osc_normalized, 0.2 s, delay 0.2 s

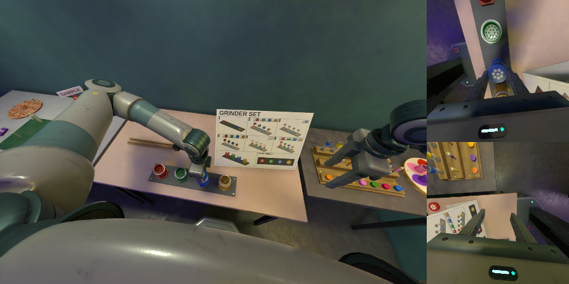R 383 -352 1052, 0 0 -100, -98 21 0, 74. L 366 108 890, 0 0 -100, 100 -1 0, 54. Base. Head 10 55. Camera 126 11 1517, 56 10 -82, 17 -98 0

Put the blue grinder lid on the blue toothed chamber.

[0.000, 0.000, 0.000, 0.000, 0.000, 0.000, -0.16, 0.003, 0.000, -0.028, 0.000, 0.000, 0.000, 0.31, 0.000, 0.000, 0.000, 0.000, 0.000]
